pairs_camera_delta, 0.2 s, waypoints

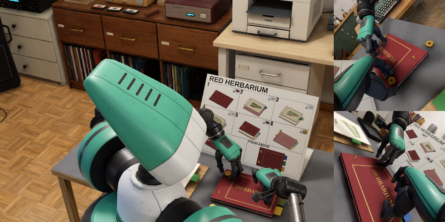R 312 270 1537, -4 60 80, -30 -77 56, 30, tips 16 16 107, 16 78 108, 6 44 74, -10 40 66, -21 39 60. L 214 217 1611, 7 82 56, -75 -33 57, 30, tips 15 -24 125, 24 -70 125, 7 -70 125, -10 -40 63, -21 -39 57. Base. Camera 1131, -7 -83 -56

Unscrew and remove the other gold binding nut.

R: position x=+1 y=+5 z=+3 rotation rx=+0.3 ry=-0.3 rz=+0.3 grip=+1 thumb thumb_x=+1 thumb_y=-1 thumb_z=+0 index index_x=+0 index_y=+0 index_z=+0 middle middle_x=+0 middle_y=+1 middle_z=+1 ring ring_x=+0 ring_y=+0 ring_z=+0 little little_x=+0 little_y=+0 little_z=-1 | L: position x=+1 y=+0 z=+0 rotation rx=+2.1 ry=+24.2 rz=+16.7 grip=-1 thumb thumb_x=+0 thumb_y=+0 thumb_z=+0 index index_x=+0 index_y=+0 index_z=+0 middle middle_x=+0 middle_y=-1 middle_z=+0 ring ring_x=+0 ring_y=+0 ring_z=+1 little little_x=+0 little_y=+0 little_z=+2 | base forward=+0 left=+0 turn_left=+0.0
